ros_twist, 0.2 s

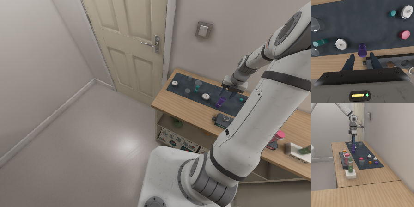R 535 -144 981, 1 0 -100, -29 -96 0, 47. Base. Camera -7 166 1569, 55 12 -83, 22 -98 0

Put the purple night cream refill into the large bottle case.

twist: {linear: {x: 0.000, y: -0.003, z: -0.079}, angular: {x: 0.00, y: 0.00, z: 0.00}}
gripper: {position: 0.047}
cmd_vel: {linear: {x: 0.000, y: 0.000}, angular: {z: 0.00}}
